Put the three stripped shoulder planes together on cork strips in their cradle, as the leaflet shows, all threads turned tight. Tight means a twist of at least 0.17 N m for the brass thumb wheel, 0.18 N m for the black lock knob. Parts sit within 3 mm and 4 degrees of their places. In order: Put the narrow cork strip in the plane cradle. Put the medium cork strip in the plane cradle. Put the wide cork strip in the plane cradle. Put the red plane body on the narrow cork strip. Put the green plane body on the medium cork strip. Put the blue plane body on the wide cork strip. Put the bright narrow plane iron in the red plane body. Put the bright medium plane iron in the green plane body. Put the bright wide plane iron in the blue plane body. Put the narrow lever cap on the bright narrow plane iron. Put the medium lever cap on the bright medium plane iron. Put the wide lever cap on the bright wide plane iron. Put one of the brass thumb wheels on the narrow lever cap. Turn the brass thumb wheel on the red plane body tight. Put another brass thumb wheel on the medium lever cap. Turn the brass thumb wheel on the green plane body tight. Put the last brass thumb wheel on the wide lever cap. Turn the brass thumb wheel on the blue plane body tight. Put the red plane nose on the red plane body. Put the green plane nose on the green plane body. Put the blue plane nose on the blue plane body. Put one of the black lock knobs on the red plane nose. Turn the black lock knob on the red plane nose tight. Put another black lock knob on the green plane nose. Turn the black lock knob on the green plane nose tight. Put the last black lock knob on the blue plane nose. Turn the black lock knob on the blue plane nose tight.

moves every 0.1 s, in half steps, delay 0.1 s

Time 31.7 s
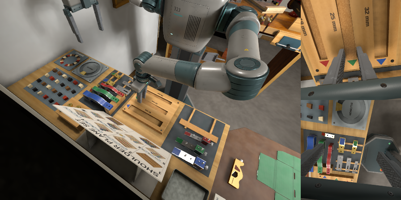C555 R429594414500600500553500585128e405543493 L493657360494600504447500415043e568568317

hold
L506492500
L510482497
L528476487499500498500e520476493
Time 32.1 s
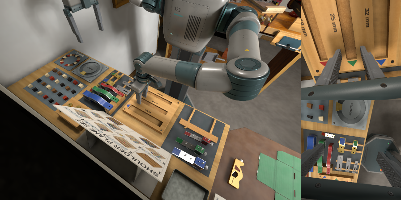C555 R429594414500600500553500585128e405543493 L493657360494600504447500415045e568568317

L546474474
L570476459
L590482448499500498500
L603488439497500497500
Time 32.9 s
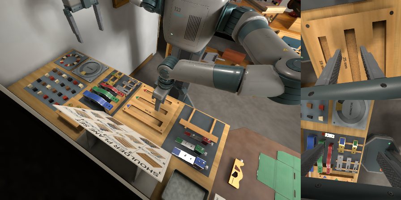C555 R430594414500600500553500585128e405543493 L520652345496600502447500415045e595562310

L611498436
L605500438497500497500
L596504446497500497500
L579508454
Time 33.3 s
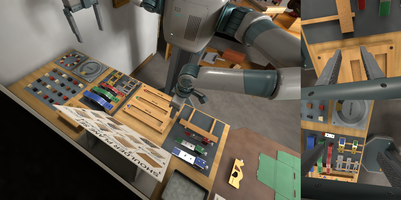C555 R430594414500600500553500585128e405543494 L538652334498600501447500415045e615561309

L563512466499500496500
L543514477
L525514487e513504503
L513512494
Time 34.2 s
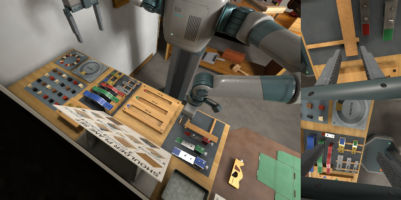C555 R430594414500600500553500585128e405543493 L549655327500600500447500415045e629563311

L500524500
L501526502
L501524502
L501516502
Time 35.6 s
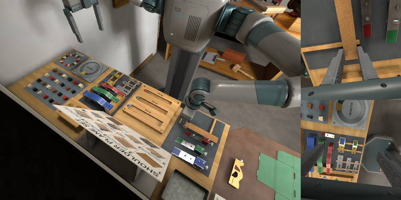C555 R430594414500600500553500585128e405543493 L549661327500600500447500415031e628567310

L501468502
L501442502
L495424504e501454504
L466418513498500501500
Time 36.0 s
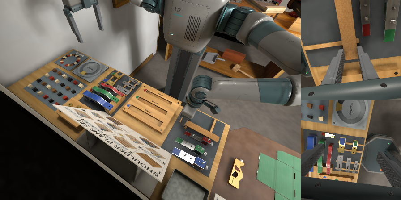C555 R430594414500600500553500585128e405543493 L549657327500600500447500415031e628564311

L430428522498500504500
L395452534497500505500
L375476537498500507500e376486495
L367494541498500507500e368496499
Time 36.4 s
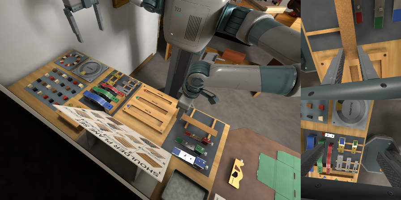C555 R430594414500600500553500585128e405543493 L539644330498600499447498415031e620557310

L367504541499500508500e370502504
L370506541498500510500
L370506541498500510500
L370508541498500510500
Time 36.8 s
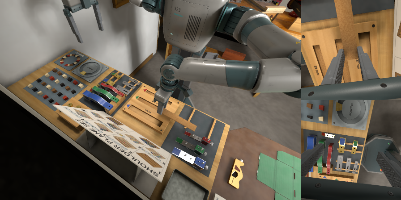C555 R429594414500600500553500585128e405543493 L516644336495600498447496415031e597556310

L370510539498500510500
L381512535498500510500
L396514532e408514530
L420514526498500507500e428512526
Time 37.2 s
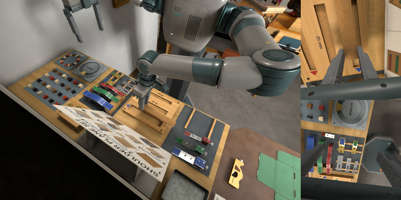C555 R429594414500600500553500585128e405543493 L493646343491600497447493415031e577559314

L442516518
L464516510
L481516505
L494510502
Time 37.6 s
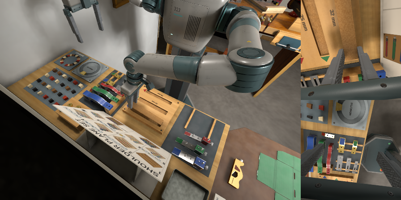C555 R429594414500600500553500585128e405543493 L481649346488599497447491415031e566561318

L500504503498500501500
hold
hold
hold
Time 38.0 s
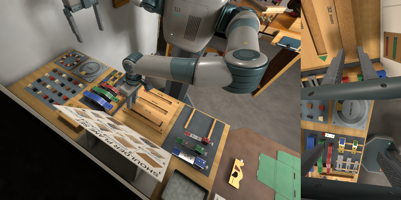C555 R429594414500600500553500585128e405543493 L480651347488599496447490416031e565562319

L503508500
L503516500
L503518500
L504512502
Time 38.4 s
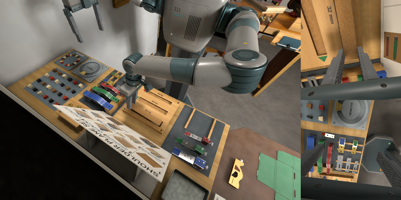C555 R429594414500600500553500585128e405543493 L480652347488599496447490416031e565563319

L507508502
L509506505
L508506504504500499500
L507506502509500495500
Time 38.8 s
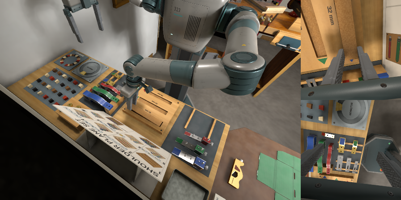C555 R429594414500600500553500585128e405543493 L480654347488599496448490415031e565564319

L504508499514500491500
L505510496512500490500
L505510496509500492500
L506508498503500495500
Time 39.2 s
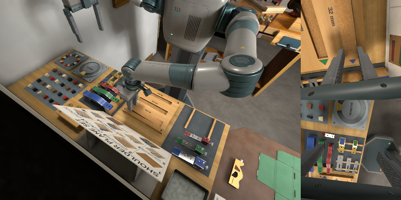C555 R429594414500600500553500585128e405543493 L481656347492600502447498415031e564567318

L506504498
hold
hold
L504498499500500500510
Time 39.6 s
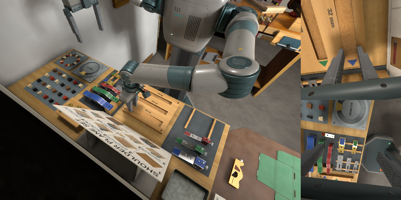C555 R429594414500600500553500585128e405543493 L481657346494600504447500415031e564568319

L504498499500500500509
L503498500
hold
L503496500
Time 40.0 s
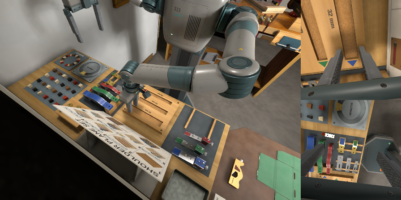C555 R430594414500600500553500585128e405543493 L481657346494600504447500415040e564568319

L509488498
L518478493
L538470483
L559468471499500498500
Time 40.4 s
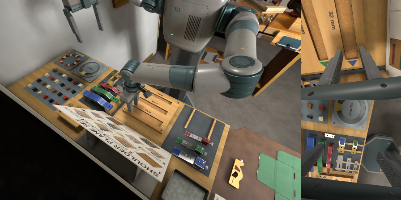C555 R429594414500600500553500585128e405543493 L483655345494600504447500415040e565567318

L585468458
L601472449
L613478444499500498500e603478471
L616480442497500497500
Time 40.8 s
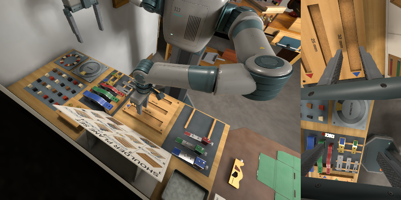C555 R429594414500600500553500585128e405543493 L497650338495600503447500415040e578563314

L616482442
L616482442
L617484441499500496500
L617482441
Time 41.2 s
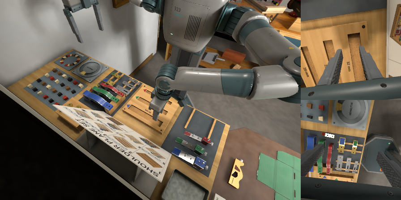C555 R429594414500600500553500585128e405543494 L516647328495600502447499415040e598560310

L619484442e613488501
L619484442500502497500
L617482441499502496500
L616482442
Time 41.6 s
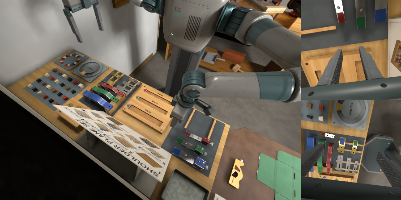C555 R430594414500600500553500585128e405543494 L536645318497600501446500416040e619559310

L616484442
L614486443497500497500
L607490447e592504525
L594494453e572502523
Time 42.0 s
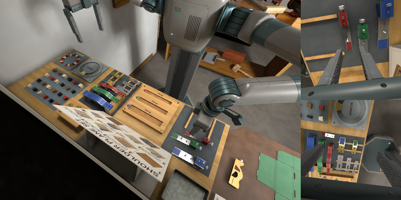C555 R430594414500600500553500585128e405543494 L556642308498600501446500416040e638559313

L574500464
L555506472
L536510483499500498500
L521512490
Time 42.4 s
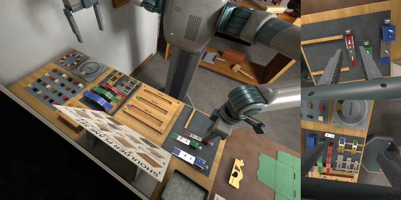C555 R430594414500600500553500585128e405543493 L568643302499600500446500416040e651560318

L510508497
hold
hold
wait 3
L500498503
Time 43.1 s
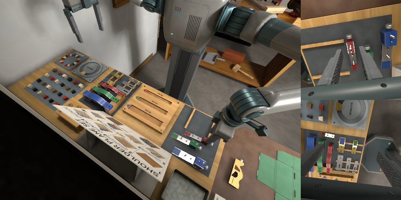C555 R430594413500600500553500585128e405543493 L570644301500600500446500416040e653561318

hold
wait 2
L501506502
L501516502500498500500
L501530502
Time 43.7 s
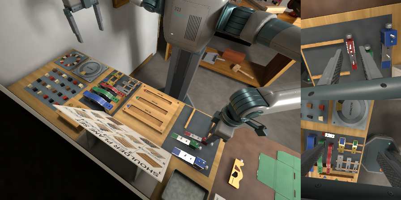C555 R430594414500600500553500585128e405543493 L570645301500600500446500416040e652561318

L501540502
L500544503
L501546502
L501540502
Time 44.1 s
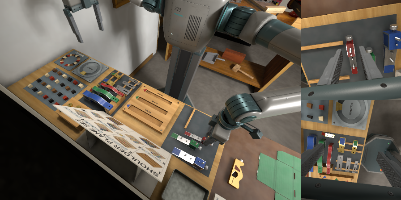C555 R430594413500600500553500585128e405543493 L570652301500600500447500415040e652564318

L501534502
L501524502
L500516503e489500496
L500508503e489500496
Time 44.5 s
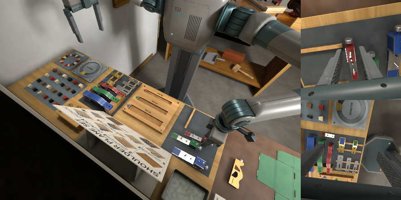C555 R430594413500600500553500585128e405543493 L570657301500600500447500415040e651567317

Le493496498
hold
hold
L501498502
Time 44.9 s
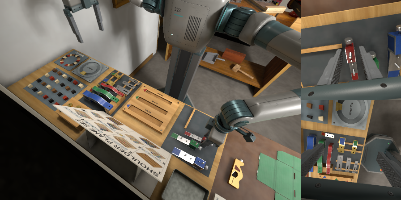C555 R430594414500600500553500585128e405543493 L570658301500600500447500415040e650566317

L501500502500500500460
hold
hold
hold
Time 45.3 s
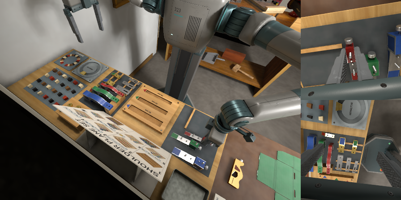C555 R430594414500600500553500585128e405543493 L570658301500600500447500415019e650566317

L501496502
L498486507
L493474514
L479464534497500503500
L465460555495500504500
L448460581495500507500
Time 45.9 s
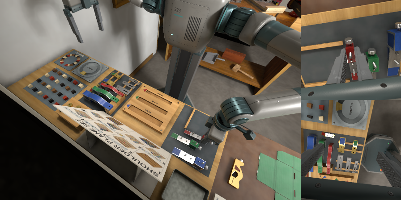C555 R430594413500600500553500585128e405543493 L568656303500600500447499415019e650565317

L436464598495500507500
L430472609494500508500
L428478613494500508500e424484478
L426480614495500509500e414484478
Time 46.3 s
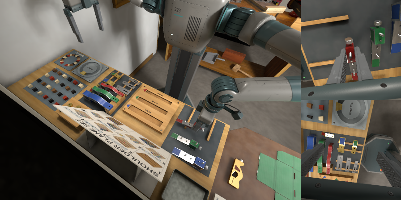C555 R430594414500600500553500585128e405543493 L558650318496600495447494415019e643563315

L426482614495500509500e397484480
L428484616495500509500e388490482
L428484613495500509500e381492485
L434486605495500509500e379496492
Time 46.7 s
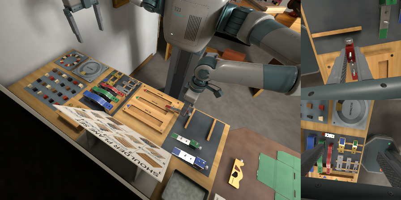C555 R430594414500600500553500585128e405543493 L545647337491599491448488416019e627560311

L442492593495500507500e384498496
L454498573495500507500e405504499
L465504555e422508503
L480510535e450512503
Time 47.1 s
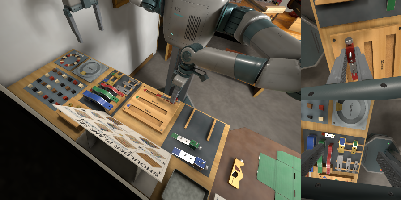C555 R429594414500600500553500585128e405543493 L534646353487598487448483416019e606559309

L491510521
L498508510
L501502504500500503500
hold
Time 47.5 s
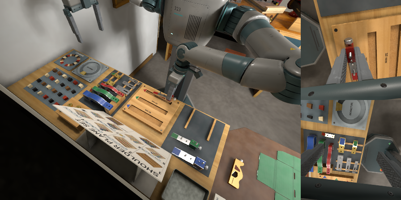C555 R429594414500600500553500585128e405542493 L531648358486598487448482416019e599561310

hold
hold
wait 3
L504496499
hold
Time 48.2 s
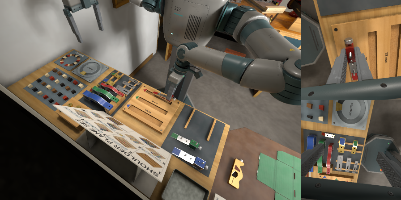C555 R429594414500600500553500585128e405542493 L530648358486598487449481416019e599562309

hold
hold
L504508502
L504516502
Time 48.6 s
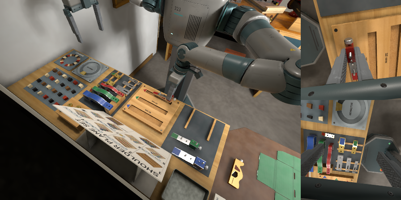C555 R429594414500600500553500585128e405542493 L531648358486598487449481416019e600562309

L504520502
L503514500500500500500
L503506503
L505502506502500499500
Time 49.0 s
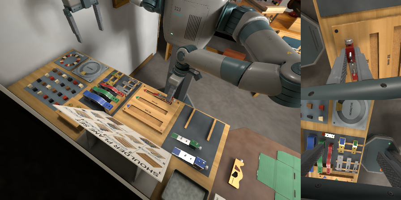C555 R429594414500600500553500585128e405542493 L531652358486598487449481416019e599564309

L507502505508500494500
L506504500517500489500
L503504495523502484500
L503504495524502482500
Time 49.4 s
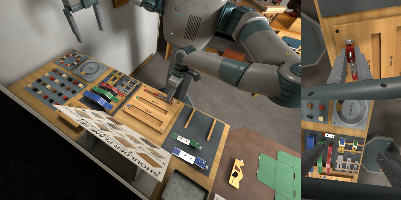C555 R429594414500600500553500585128e405542493 L531653358489599490448486416019e599565309

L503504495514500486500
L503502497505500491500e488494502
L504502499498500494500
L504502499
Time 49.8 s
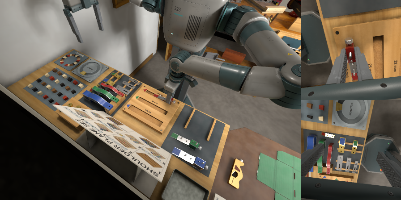C555 R429594414500600500553500585128e405543494 L531654357498600501447500415019e600565309

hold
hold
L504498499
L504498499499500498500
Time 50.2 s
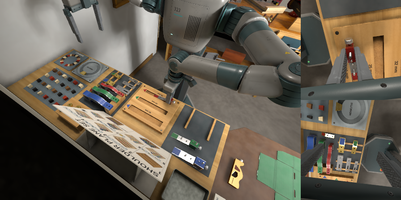C555 R429594414500600500553500585128e405543493 L531654357499600500447500415019e598564309

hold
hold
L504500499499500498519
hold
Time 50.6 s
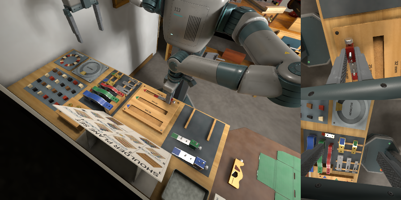C555 R429594414500600500553500585128e405543493 L531655357500600500447500415019e598564309

hold
L503498500500500500500
L501496502
L501486502
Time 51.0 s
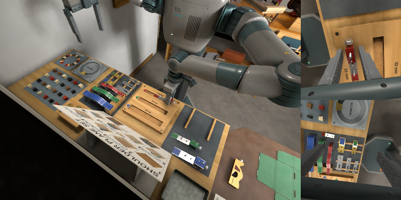C555 R430594414500600500553500585128e405543493 L531655357501600500447500415038e598564309

L503470500
L503448500
L505430496
L514424470
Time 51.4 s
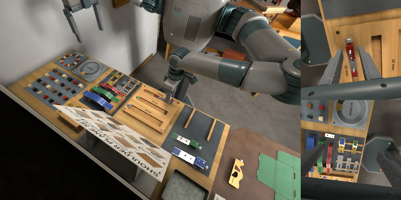C555 R429594414500600500553500585128e405543493 L531649357500600500447500415038e598562310

L527428438e569456502
L539450407e592472501
L545472392e599492500
L548492384e598508501
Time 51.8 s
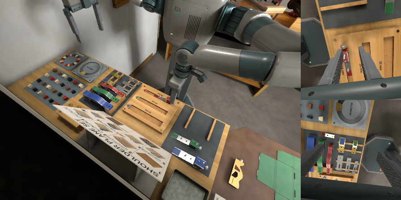C555 R429594414500600500553500585128e405543493 L535638346500600500447500415038e609554310

L547502382500502500500e589514503
L549506381
L547506382
L547506382
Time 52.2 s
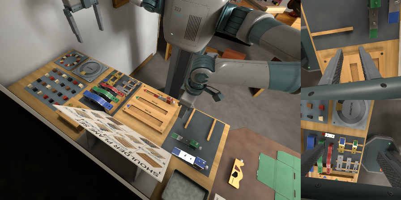C555 R430594414500600500553500585128e405543493 L544638325500600501446501416038e625556311

L547508385
L545510395
L539512407
L530514427e518510503
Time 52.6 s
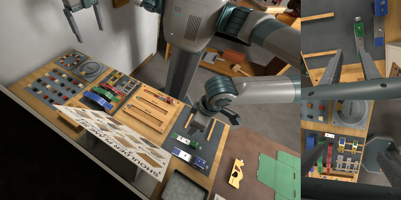C555 R430594414500600500553500585128e405543494 L551640306500600501446501416038e635559312

L523516447497502500500e506508500
L514516467e503504500
L509516482
L504510492
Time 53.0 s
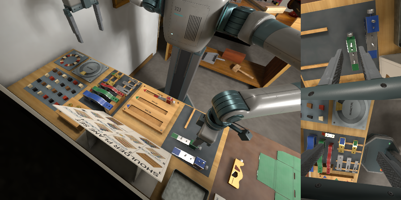C555 R430594413500600500553500585128e405543493 L555643297500600500445500416038e638561313

hold
hold
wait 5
L501498504
hold
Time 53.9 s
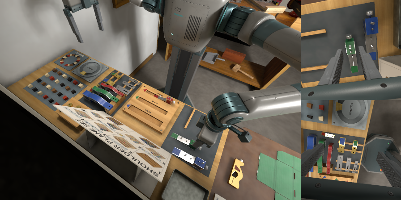C555 R430594414500600500553500585128e405543493 L555644296500600500445500416038e637561313

hold
hold
L501506502
L501514502
L501528502
